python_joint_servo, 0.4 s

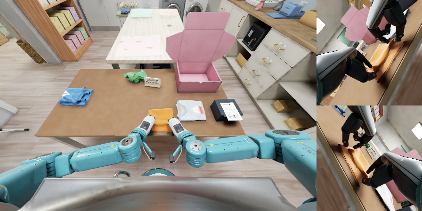R joints 48 38 -100 127 -26 -79 79, 379 -76 833, 42 -1 -91, 84 39 39, 8, tips 15 30 125, 15 63 125, 6 44 74. L joints 28 31 -76 124 -27 -72 60, 389 42 836, 41 0 -91, -84 39 -38, 8, tips 15 -30 124, 16 -64 125, 6 -43 74. Torso joints 319. Base. Head 0 54. Camera 136 0 1364, 58 0 -81, 0 -100 0
right.servo_j([0.830, 0.665, -1.737, 2.219, -0.456, -1.376, 1.373])
right.gripper.move(0.008)
right.move_thumb(0.015, 0.030, 0.125)
right.move_index(0.015, 0.063, 0.125)
right.move_middle(0.006, 0.044, 0.074)
left.servo_j([0.489, 0.536, -1.327, 2.156, -0.470, -1.264, 1.040])
left.gripper.move(0.008)
left.move_thumb(0.015, -0.030, 0.124)
left.move_index(0.016, -0.064, 0.125)
left.move_middle(0.006, -0.043, 0.074)
torso.move(0.319)
base.move(0.000, 0.000, 0.000)
head.move(-0.001, 0.949)

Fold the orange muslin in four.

right.servo_j([0.954, 0.700, -1.652, 2.314, -0.039, -1.361, 1.266])
right.gripper.move(0.009)
right.move_index(0.015, 0.064, 0.125)
left.servo_j([0.596, 0.557, -1.247, 2.248, -0.063, -1.376, 0.919])
left.move_index(0.016, -0.063, 0.125)
left.move_middle(0.007, -0.044, 0.074)
